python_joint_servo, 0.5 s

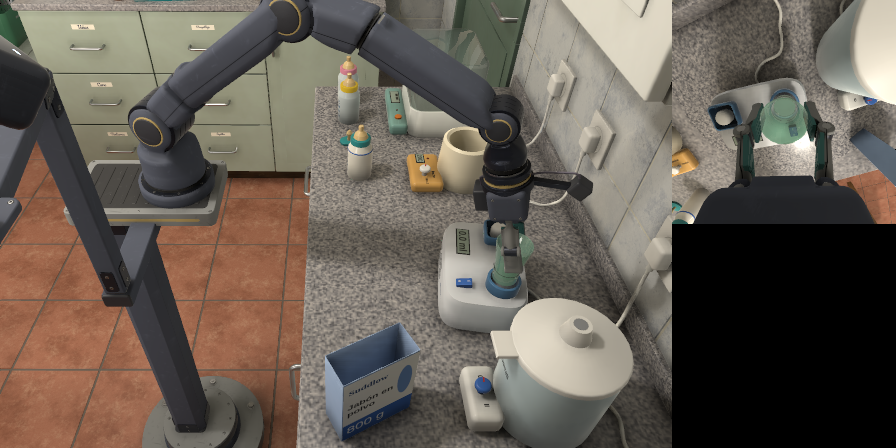R joints 18 44 -2 72 2 47 -1, 669 -193 159, 28 -9 -96, -32 -95 0, 50. Camera 391 -760 743, 1 73 -68, 100 0 1
arm.servo_j([0.313, 0.772, -0.034, 1.253, 0.036, 0.818, -0.025])
arm.gripper.move(0.050)

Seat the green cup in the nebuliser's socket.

arm.servo_j([0.312, 0.788, -0.034, 1.268, 0.037, 0.787, -0.025])
arm.gripper.move(0.048)
